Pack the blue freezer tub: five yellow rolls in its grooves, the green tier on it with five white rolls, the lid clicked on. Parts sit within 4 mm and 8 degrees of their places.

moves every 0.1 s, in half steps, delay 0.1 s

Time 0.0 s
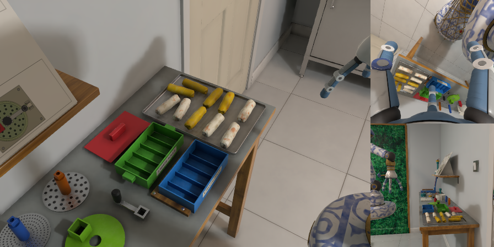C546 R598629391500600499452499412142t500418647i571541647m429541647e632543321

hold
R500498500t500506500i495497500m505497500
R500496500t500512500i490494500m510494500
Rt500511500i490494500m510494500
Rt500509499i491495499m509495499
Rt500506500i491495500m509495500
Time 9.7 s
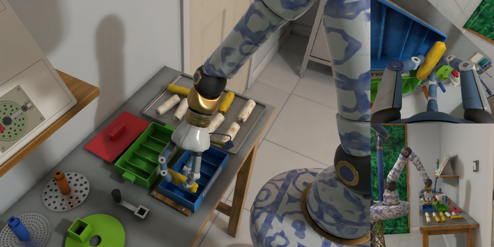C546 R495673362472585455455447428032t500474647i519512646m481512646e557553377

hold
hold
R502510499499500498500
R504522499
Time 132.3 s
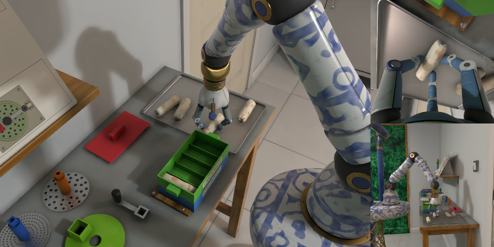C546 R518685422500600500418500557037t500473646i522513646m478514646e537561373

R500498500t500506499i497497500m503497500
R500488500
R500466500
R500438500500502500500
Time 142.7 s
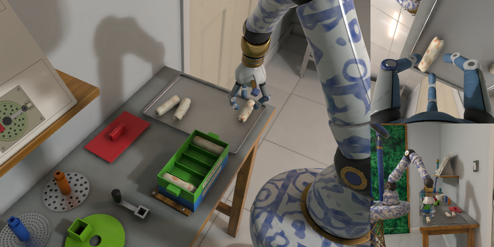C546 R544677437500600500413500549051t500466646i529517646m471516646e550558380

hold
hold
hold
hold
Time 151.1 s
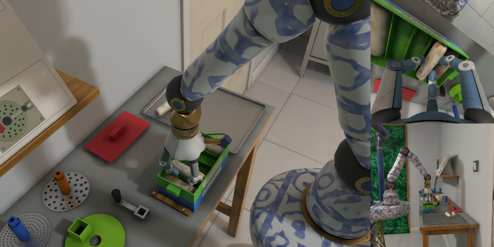C546 R499672368500600499448499415032t500474646i519512646m480512646e549548350

Rt500499500i501501500m499501500
Rt500498500i502501500m498501500
Rt500498500i503502500m497501500
Rt500495500i506503500m494503500
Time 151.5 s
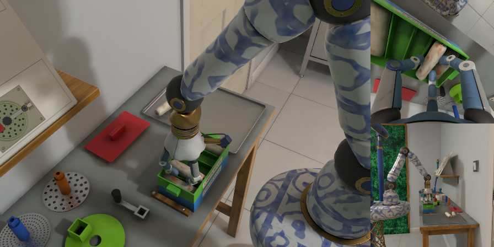C546 R499672368500600499448499415035t500472647i520513646m479512646e549548350

Ri507503500m493504500
Rt500496500
Ri504502501
R500498500m498501501
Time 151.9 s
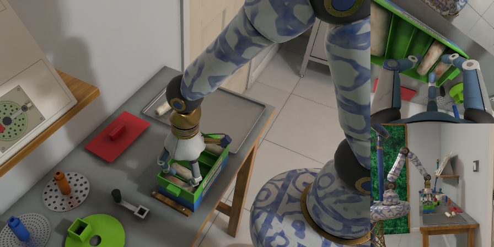C546 R499672368500600499448499415047t500468647i526516646m473515646e549548350

R499478502500502500500
R498456509500504500500
R494452537500518500500i501500500
R486460570500538500500
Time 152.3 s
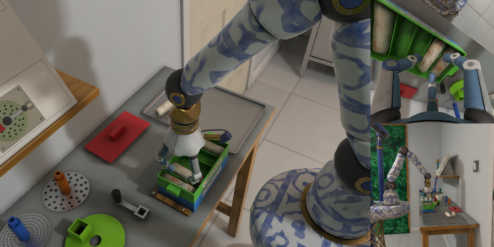C546 R499666369500600499446499416051t500467647i528517647m471517647e553546349

R481474590500554500500
R480486593500560500500
R481494595500562500500
R481502595502562499500
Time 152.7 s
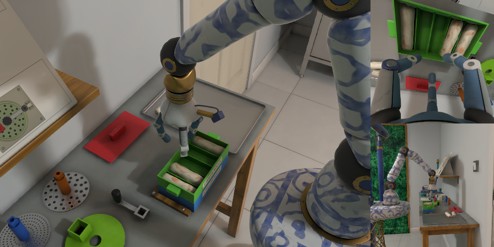C546 R495661385500600499421499439051t500467647i529517647m471517647e550548353

R481506595502562499500
R481508595502562501500
R481512597502564501500
R480514593502562499500
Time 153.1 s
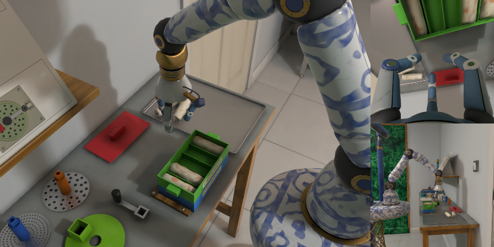C546 R490662408500600499401500487051t500467647i529517647m471517647e538556363

R480518593502564499500
R482524592502562501500
R481530588501562502500
R481534582501558502500
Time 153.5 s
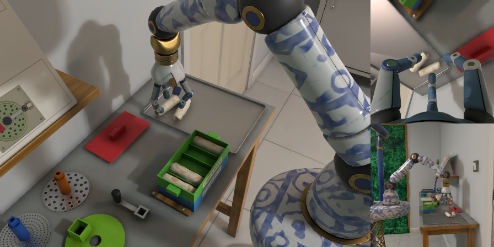C546 R486666428501600499406501533051t500467647i529517647m471517647e529568373

R484536571502550501500
R488538555502540501500
R492536540502528501500
R495532526502514501500
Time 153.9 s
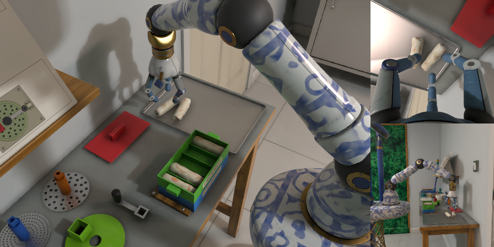C546 R483673441501600499421501561051t500467647i529517647m471517647e524578380

R497520513
Re494508500
hold
hold
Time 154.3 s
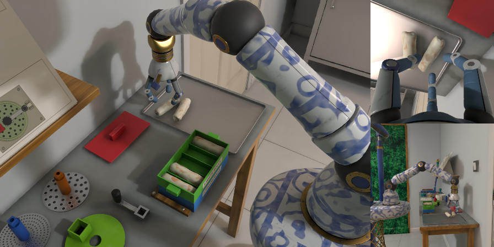C546 R482678445500600500425500566051t500467647i529517647m471517647e522582382

hold
hold
hold
hold
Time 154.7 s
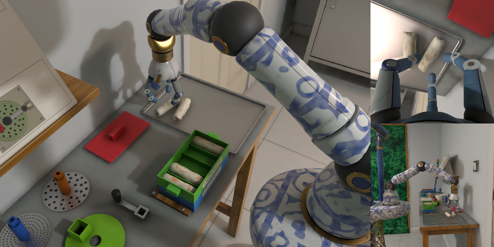C546 R482678445500600500425500566051t500467647i529517647m471517647e522582382

hold
hold
hold
hold
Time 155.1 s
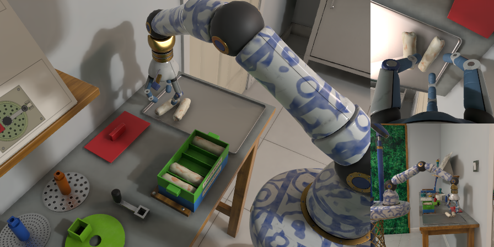C546 R482678445500600500425500566051t500467647i529517647m471517647e522582382

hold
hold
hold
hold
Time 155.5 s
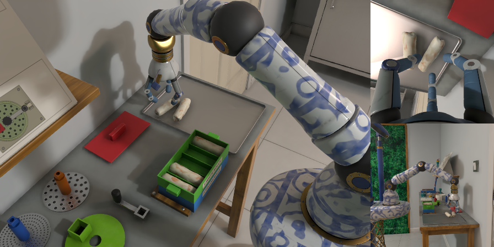C546 R482678445500600500425500566051t500467647i529517647m471517647e522582382

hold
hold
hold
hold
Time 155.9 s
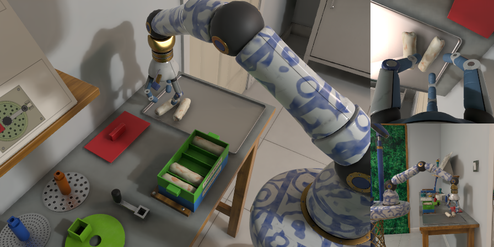C546 R482678445500600500425500566051t500467647i529517647m471517647e522582382

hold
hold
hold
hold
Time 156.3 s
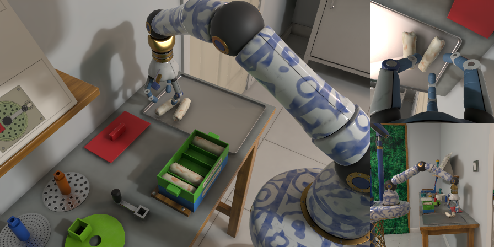C546 R482678445500600500425500566051t500467647i529517647m471517647e522582382

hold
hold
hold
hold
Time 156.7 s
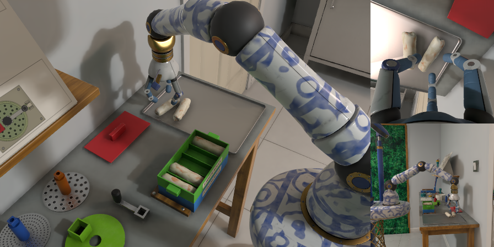C546 R482678445500600500425500566051t500467647i529517647m471517647e522582382

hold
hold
R500516500
R502532501
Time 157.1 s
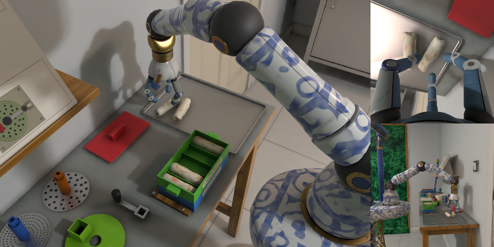C546 R482678445500600500425500566051t500467647i529517647m471517647e522583382

R502534501498500501500
R501530502
R500516500500500500500
R499506498
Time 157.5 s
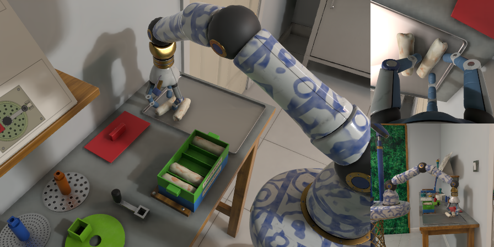C546 R483685445500600499425500566051t500467647i529517647m471517647e521586384

hold
hold
hold
hold
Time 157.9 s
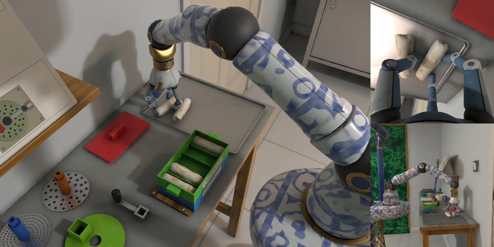C546 R483685445500600500425500566051t500467647i529517647m471517647e521586384

Rt500506500i495497500m506497500
Rt500512500i490494500m510494500
Rt500503499i496498499m504498499
Rt500504498i495497498m505497498
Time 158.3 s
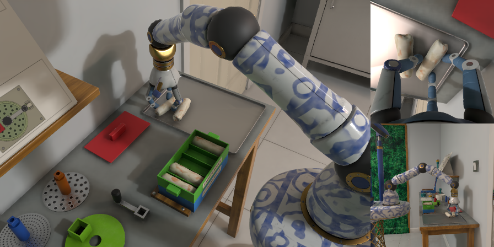C546 R483685445500600500425500566039t500473647i524514647m476514647e521586384

Rt500506498i495496498m506496498
Rt500506499i495496499
Rm504497499
R500498500
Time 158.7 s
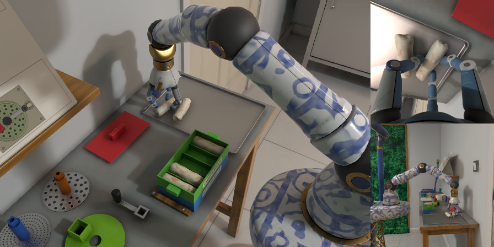C546 R483685445500600500425500566034t500474647i521513646m480513646e521586384

R500484500
R500460500
R504440486500492500500
R512432459500476500500
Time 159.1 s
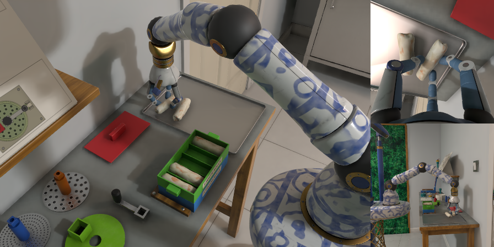C546 R483680445500600500425500566032t500474647i520512646m480512646e523581382

R520438436500458500500
R522450423500444500500i499498499m501497499
R526462420499438498500
R525468418499434498500
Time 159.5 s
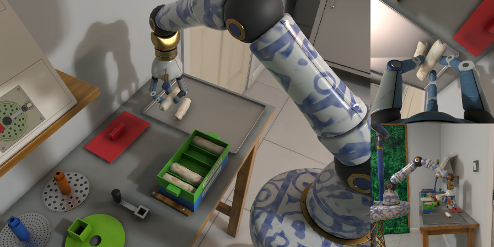C546 R487668431499600501407499538032t500474647i520512646m480512646e531566372

R525474418499436498500
R525478416498436499500
R526480414498434499500
R526482414498434499500
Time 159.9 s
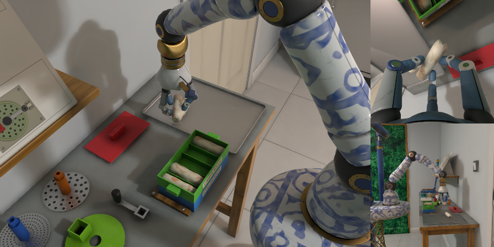C546 R491663416499600500400499497032t500474647i520512646m480512646e538557365

R526484414499436498500
R526488414499436498500
R526494416498438499500
R525498416498438499500
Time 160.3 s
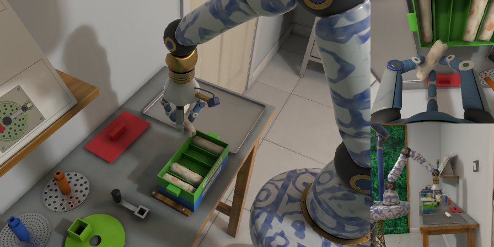C546 R498660395499600500416499446032t500474647i520512646m480512646e551548356

R522504421498442499500
R521512432498452499500t500505499m500497500
R517518448500466500500
R512522461500480500500
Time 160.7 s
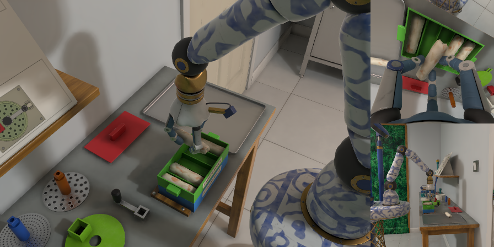C546 R503662380500600499443499418032t500475647i520512646m480512646e557545351

R506518478
R502510491498498499500t500504498i500497500m501498499
hold
R500498500
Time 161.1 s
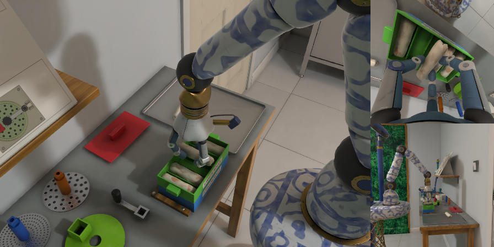C546 R504665376500600499448499415032t500475647i520512646m480512646e556545351

hold
hold
hold
hold
